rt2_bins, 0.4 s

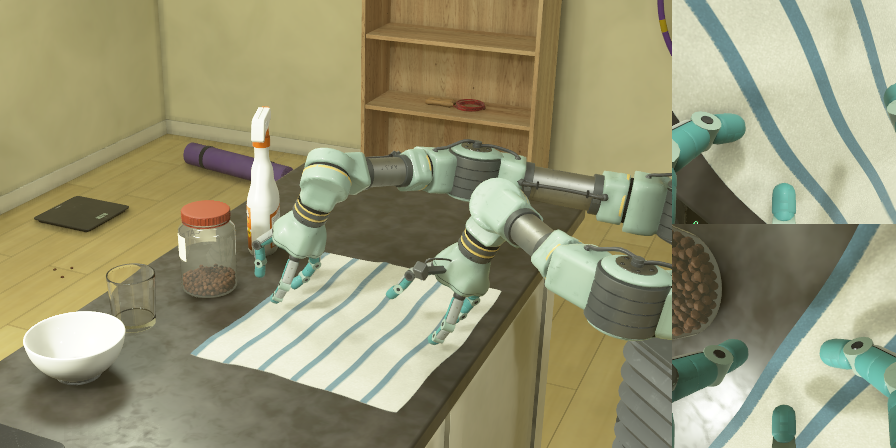R 698 -449 37, 29 -31 -91, -61 67 -42, 56, tips 0 -36 147, 31 18 147, -31 18 147. L 500 -233 38, 29 -31 -91, 61 -67 42, 88, tips 0 80 147, 33 -19 146, -33 -19 146. Camera 1129 1117 833, -30 -87 -39, -95 33 0

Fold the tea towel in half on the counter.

0 127 128 120 128 128 128 154 128 128 128 128 128 128 128 128 128 127 128 120 128 128 128 97 128 128 128 128 128 128 128 128 128
